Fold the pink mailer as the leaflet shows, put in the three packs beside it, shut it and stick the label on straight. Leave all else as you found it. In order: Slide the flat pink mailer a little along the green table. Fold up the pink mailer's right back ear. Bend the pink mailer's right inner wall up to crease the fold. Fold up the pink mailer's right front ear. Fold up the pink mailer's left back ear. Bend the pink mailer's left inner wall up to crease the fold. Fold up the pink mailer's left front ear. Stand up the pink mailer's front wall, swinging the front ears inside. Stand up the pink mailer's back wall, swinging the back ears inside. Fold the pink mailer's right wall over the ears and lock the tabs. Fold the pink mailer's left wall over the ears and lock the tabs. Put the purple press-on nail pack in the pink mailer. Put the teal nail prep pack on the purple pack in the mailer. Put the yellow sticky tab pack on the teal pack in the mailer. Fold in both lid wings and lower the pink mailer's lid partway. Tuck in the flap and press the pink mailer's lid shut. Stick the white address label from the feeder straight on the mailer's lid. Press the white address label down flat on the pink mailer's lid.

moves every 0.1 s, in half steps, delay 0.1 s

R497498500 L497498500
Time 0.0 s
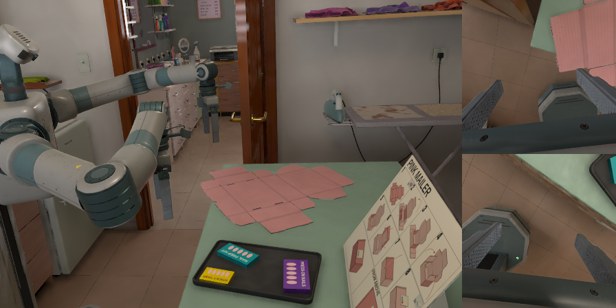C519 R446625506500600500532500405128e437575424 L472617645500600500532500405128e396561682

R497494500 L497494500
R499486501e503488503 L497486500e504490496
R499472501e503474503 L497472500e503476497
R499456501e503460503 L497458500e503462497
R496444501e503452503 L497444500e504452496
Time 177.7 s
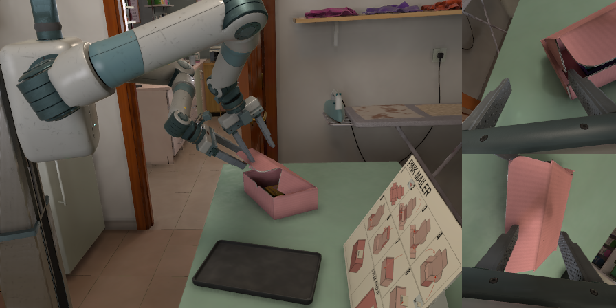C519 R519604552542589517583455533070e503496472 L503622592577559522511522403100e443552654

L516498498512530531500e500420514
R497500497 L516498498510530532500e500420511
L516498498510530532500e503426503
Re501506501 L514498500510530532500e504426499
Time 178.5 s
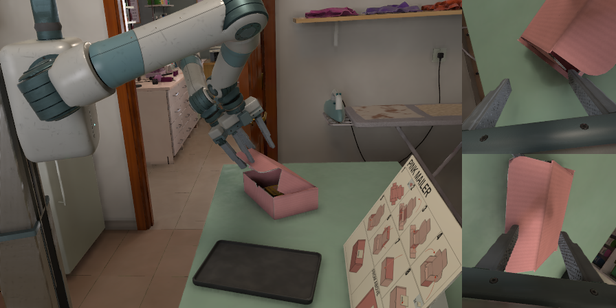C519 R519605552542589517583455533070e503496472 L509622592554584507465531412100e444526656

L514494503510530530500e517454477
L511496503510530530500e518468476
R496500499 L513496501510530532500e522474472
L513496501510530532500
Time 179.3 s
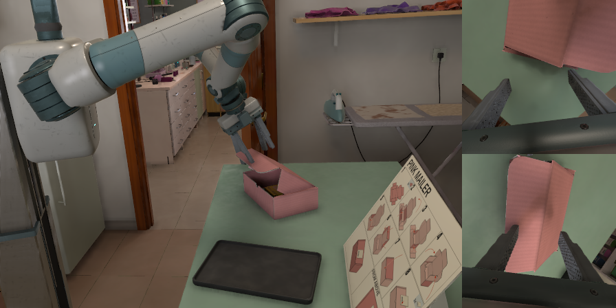C519 R519605552542589517583455533070e503496472 L514621593522598505426520436100e451512646

L520514486499534527500
L520522483496536524500
L520526480496534521500
R497500497 L514532483496526516500e529544467
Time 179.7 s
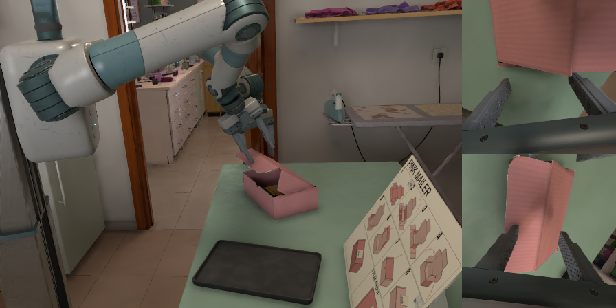C519 R519605552542589517583455533070e503497472 L518624591506600502412506454100e456516640

L507536487497516509500e524538473
L503538491499508504500e514534483
L499536496e510528487
R499500499 L500524497
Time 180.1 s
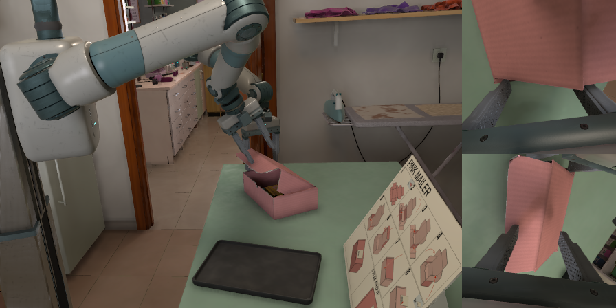C519 R518605552542589517583455533070e503497472 L520631589500600500407499462099e460523636

hold
hold
hold
hold
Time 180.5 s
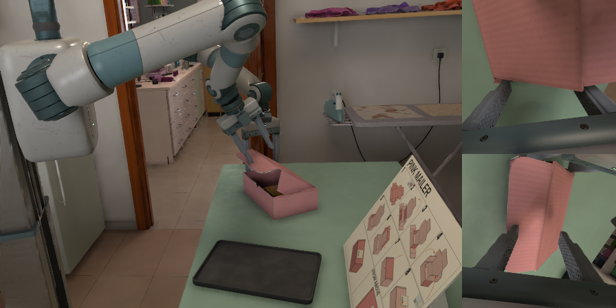C519 R518605552542589517583455533070e503497472 L520631589500600500407500462099e461523635

R501516501
R501530501
R504540504
R510542507
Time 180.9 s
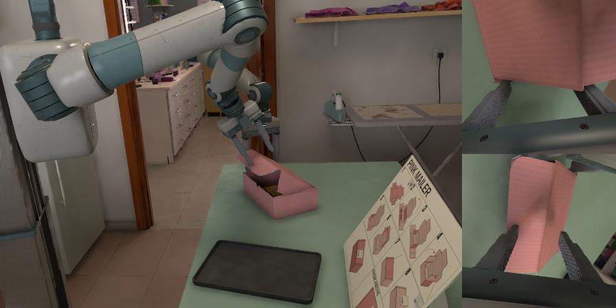C519 R518608552542589517583455533070e504499472 L520631589500600500407500462099e461524635

R518540510e506530517
R527536512e506530514
R531532514500502503500e509538506
R534528514496502510500e511546497
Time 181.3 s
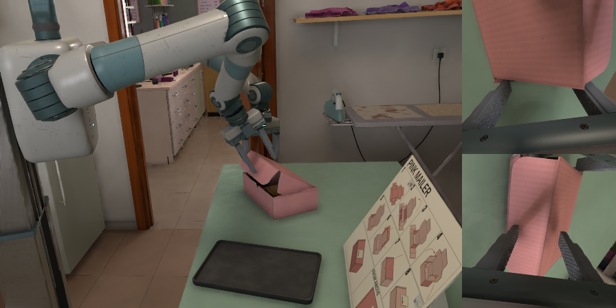C519 R521615553542589516583455533070e505504475 L520631589500600500407500462099e461524635

R530524512493500518500e510542498
R523522508492500523486
R511524506497500509500
R503526500504500493500
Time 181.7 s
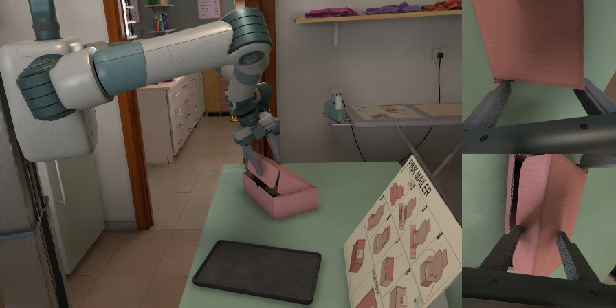C519 R525619555531594512588466535056e506510475 L520631589500600500407500462099e461523635

R497530497508500480500
R494532497508500480500
R494532497507500482500e504530504
R496528499507500487500e503526506
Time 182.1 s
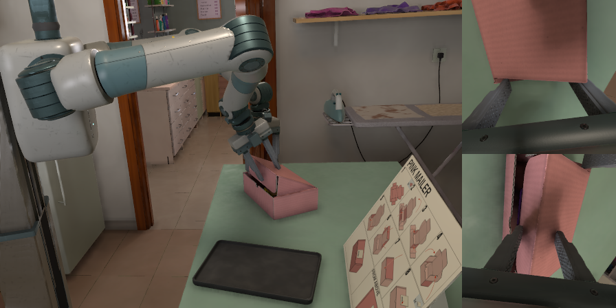C519 R524623555541590516584456533057e507514475 L520631589500600500407500462099e461524635

R496522499504500493500
hold
R500506500500500500500
hold
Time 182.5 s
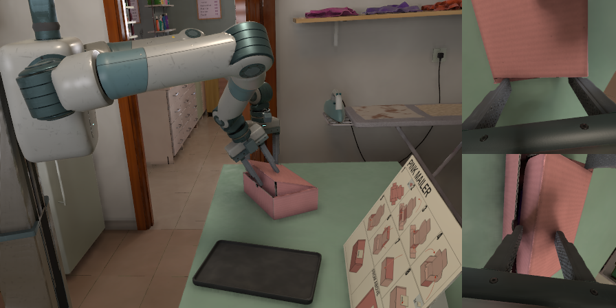C519 R524626554546587518581451532057e507517476 L520631589500600500407500462099e461524635

hold
R497504497496500513500e501506493
R493504496490500524517e503512489
R489504494486500534500e503508486
R483508492485500538508e501506496
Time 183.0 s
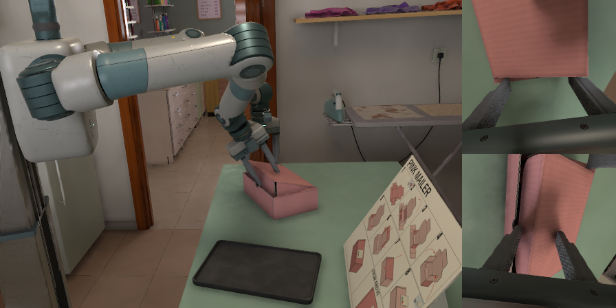C519 R524626554541590516584456533072e508517475 L520631589500600500407500462099e461524635

R487506493488500535500e500506506
R486512494489500531500
R486524494492500523500
R489532494494500514500
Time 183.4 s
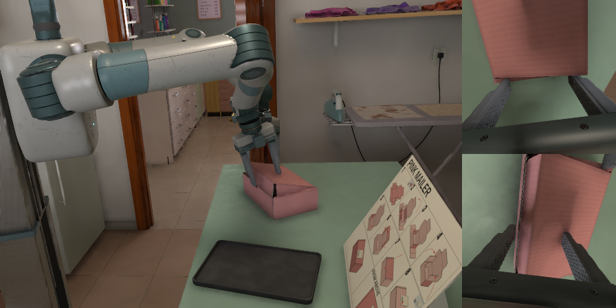C519 R521627553521597508591477535081e508518475 L520631589500600500407500462099e461523635

R490536496
R493534496
R494524497
hold
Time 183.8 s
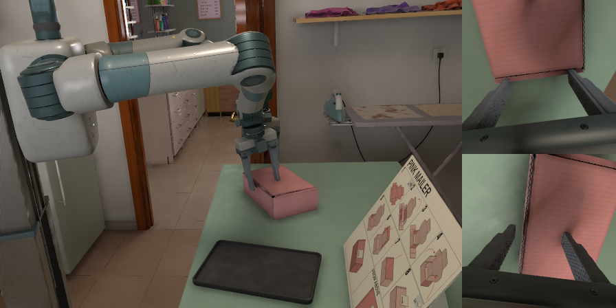C519 R520632553516599506592483536081e508522476 L520631589500600500407500462099e461523635

hold
R497482497 L499502499
R500456497 L500482500
R518428490500502500500e497452483 L503460503
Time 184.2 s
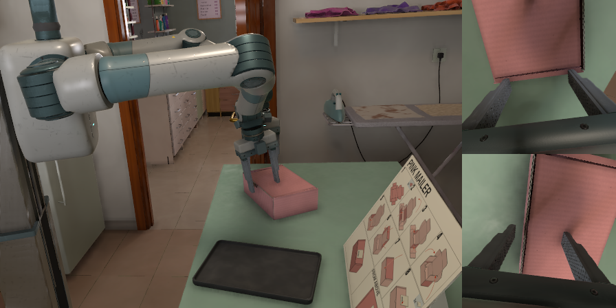C519 R520633553516599506592483536080e508523476 L520631589500600500407500462099e461523635

R535418478500506494460 L509440506500500500460
R566434461501512487460 L521430513500500500460
R593460445503516480468 L537434522500502500460
R615480437503518477500 L544446526500502500460
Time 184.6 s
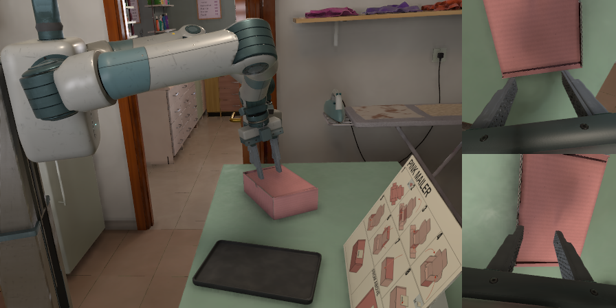C519 R526621550519598506592480533041e507514471 L522623590500600500407500463063e460519636

R624486434504520476500e502498458 L540460522500502500460e508494483
R624486434504520476500e501502462 L524476515501500499477
R621484434505520474500e501504467
R618482434504520473500e502520460 L499494501
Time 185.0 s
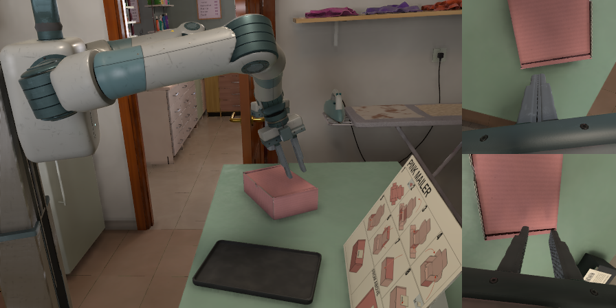C519 R547618539532594505592467522036e507512462 L529615594500600499407499463000e460517635

R618484434503520475500e504536462 L496498499500500500500
R620486432503520475500 L499498499
R622486432503520475500 L499500499
R621484434504520473500
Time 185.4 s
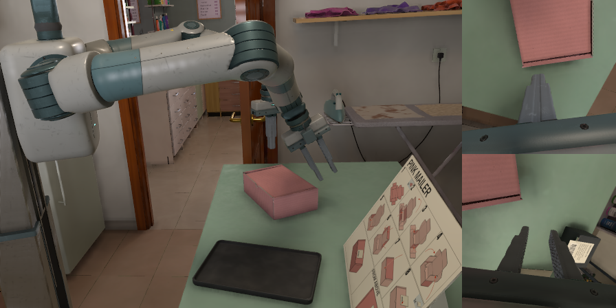C519 R568615527547588502588454510036e508516455 L529614594500600500407500463000e460516635

R617484435505520474500
R608500438504518476500
R596524445504516479500e504546513
R565546463501512484500e504554521
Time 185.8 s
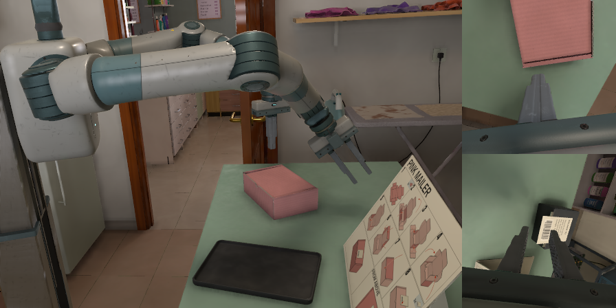C519 R590613515559581497581441498036e508521452 L530614594500600500407500463000e460516635

R534554483e504552527
R510542496
hold
hold
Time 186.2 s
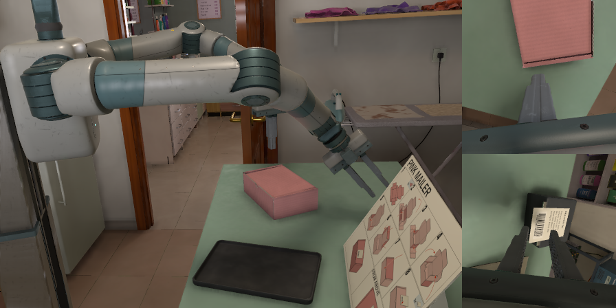C519 R599622510564577494577436494036e509529454 L530615594500600500407500463000e460517635

hold
hold
hold
hold
L499500501
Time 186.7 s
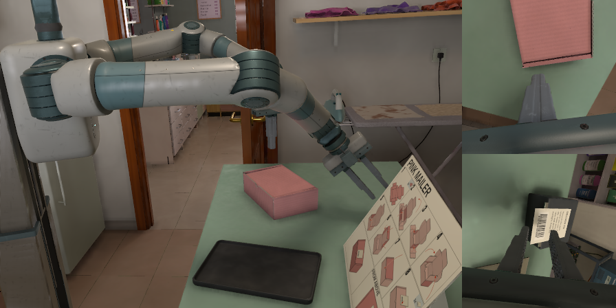C519 R599623510564577495576436494036e509529454 L530614594500600500407500463000e460516635

hold
L497500503
hold
hold
hold
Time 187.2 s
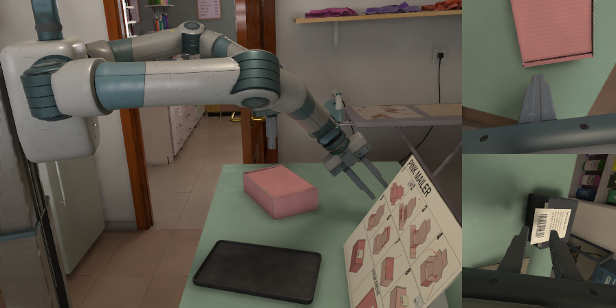C519 R599623510564577495576436494036e509529454 L530615595500600500407500463000e460517635

R507510499
R518522498
R527532498
R531534497
R528534497
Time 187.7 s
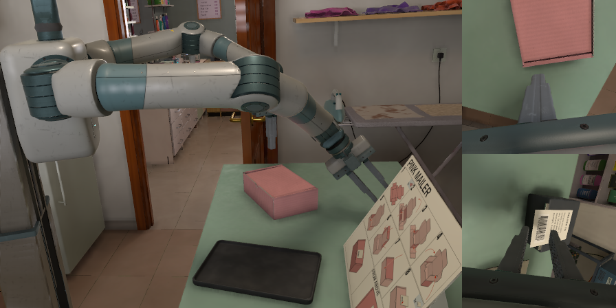C519 R601626510564577495577436494036e509533457 L530615595500600500407500463000e460517635

R525528497
R516508498
R507486499501502499489
R501472499
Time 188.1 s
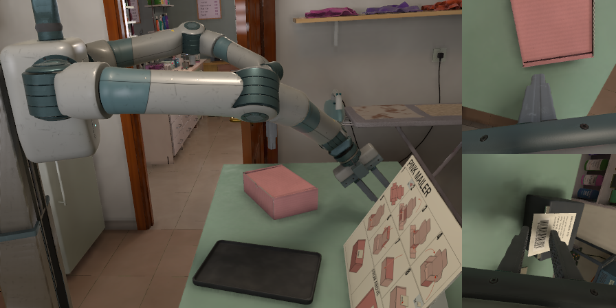C519 R607631509564577495577436494036e509538460 L530615595500600500407500463000e460517635

R499468499
R499478499
hold
hold
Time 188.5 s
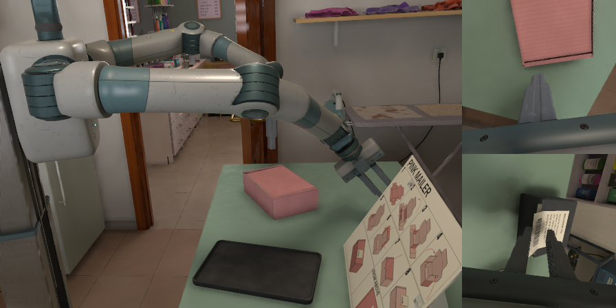C519 R607627509564577495576436493025e509536459 L530615595500600500407500463000e460517635

R497496500500500500475
hold
hold
hold
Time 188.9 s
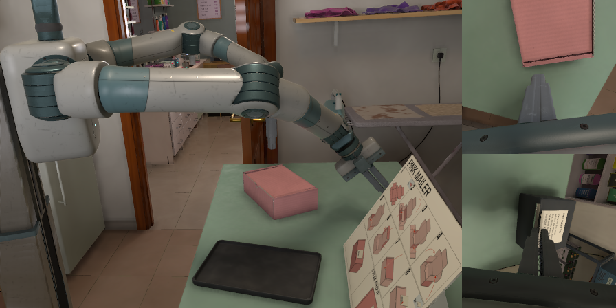C519 R607627509564577495576436493000e509536459 L530615595500600500407500463000e460517635

R496498499500500500500
hold
hold
hold
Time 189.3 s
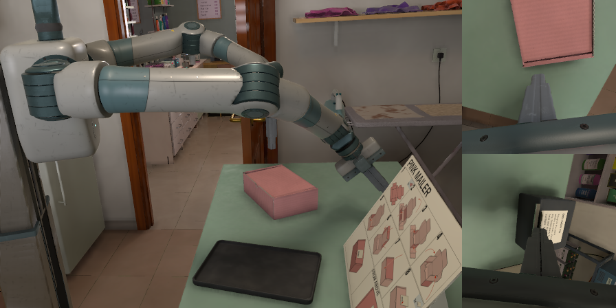C519 R607627509564577495576436493000e509536459 L530615595500600500407500463000e460517635

hold
R494496500
R493496499
hold
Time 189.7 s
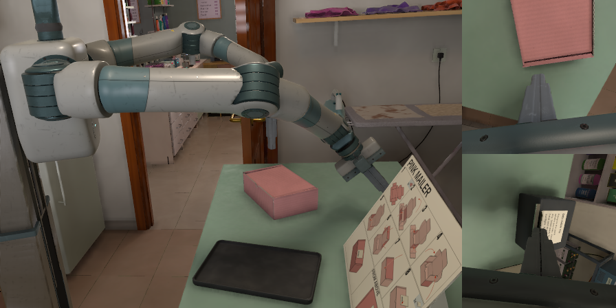C519 R607627509564577495576436493000e509536459 L530615595500600500407500463000e460517635

hold
hold
R500474500e500490511
R508450500e502476513
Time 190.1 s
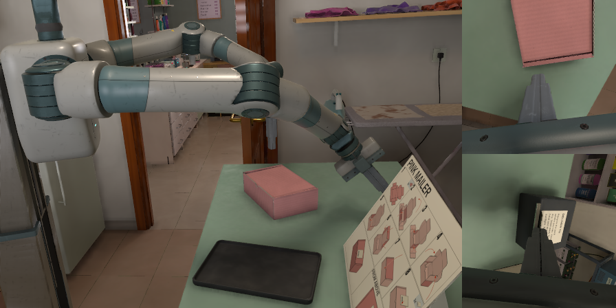C519 R607627509564577495576436493000e509536459 L530615595500600500407500463000e460517635

R514430500
R514422500
R514418497
R513416498
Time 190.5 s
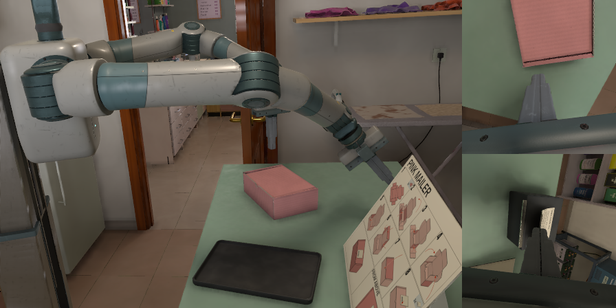C519 R609617509564577494576436493000e509529459 L530615595500600500407500463000e460517635

R503420503499498499500
R487426513500496497500e499460499
R452446529500490497500e496456484
R420468545501486496500e494456477
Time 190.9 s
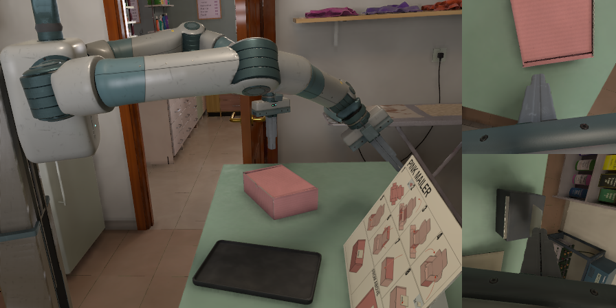C519 R610603510564576495576435494000e508522457 L530615595500600500407500463000e460517635

R392488556500484494500e494470475
R382496560501482493500e496478479
R379500563501482493500e497486489
R378500565501480493500e497486494
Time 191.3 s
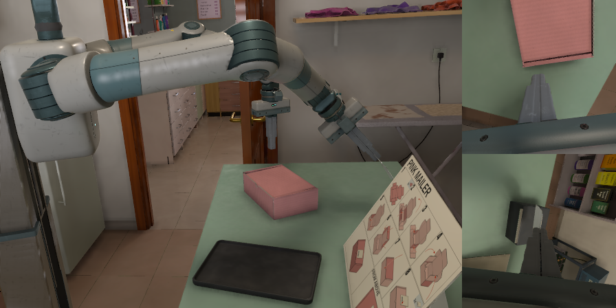C519 R595599519567574501574433501000e507514452 L530615595500600500407500463000e460517635

R378502565501480493500
R378500565501482493500
R378500565501482496500
R378500565501482496500
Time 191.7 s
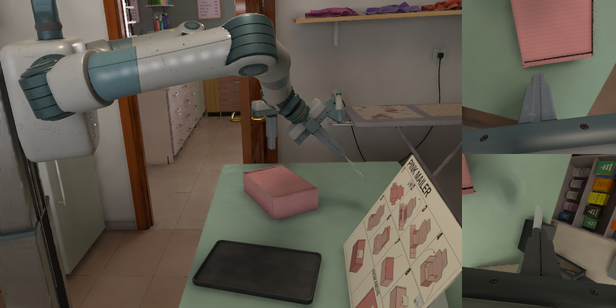C519 R574600530570570510570429509000e507512450 L530615595500600500407500463000e460517635

R379500563500480494500e503502534
R379500563501480493500e503502542
R379500563501480493500e503504548
R380504565501482493500e505514555 L500498497
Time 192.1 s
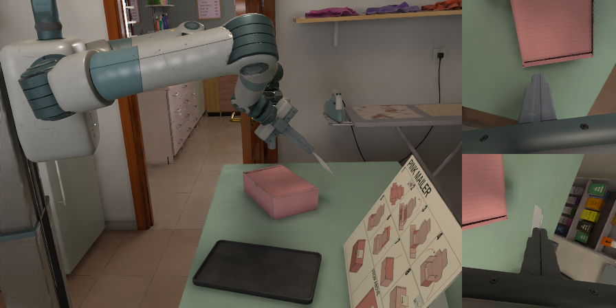C519 R553600542571568518566426516000e507512455 L530615595500600500407500463000e460517635

R393518558500484494500e505526561 L507500482
R411536547501486496500e505538558 L518502462499500501500
R444550532 L532506439500500503500
R470558516 L542510420499500504500
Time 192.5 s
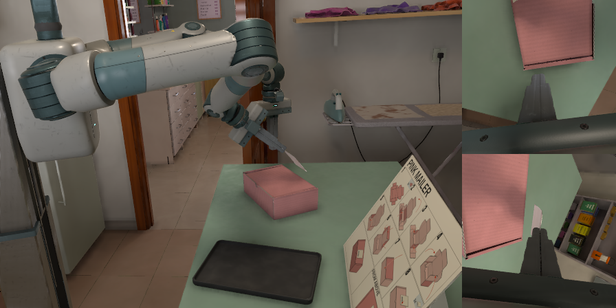C519 R534602553572565526561424522000e508516465 L531615592500600499407499463000e462517632

R490542504500498500500 L549512408499500504500
L550510403499500504500e550540389
L549510405499500504500e544542384
L547508409499500504500e539548378
